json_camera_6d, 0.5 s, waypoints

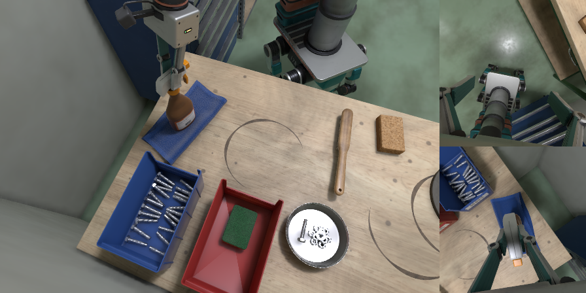R -115 -162 613, -15 55 82, -70 -65 30, 24. L 638 -446 667, 3 39 92, -91 38 -13, 144. Camera 709, -3 -39 -92
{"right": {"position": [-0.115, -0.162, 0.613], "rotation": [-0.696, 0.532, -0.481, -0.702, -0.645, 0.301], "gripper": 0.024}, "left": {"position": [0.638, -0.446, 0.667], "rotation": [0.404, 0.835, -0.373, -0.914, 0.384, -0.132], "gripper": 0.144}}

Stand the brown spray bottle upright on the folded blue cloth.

{"right": {"position": [-0.116, -0.162, 0.614], "rotation": [-0.696, 0.533, -0.481, -0.702, -0.646, 0.300], "gripper": 0.070}, "left": {"position": [0.638, -0.446, 0.667], "rotation": [0.404, 0.835, -0.373, -0.914, 0.384, -0.132], "gripper": 0.144}}
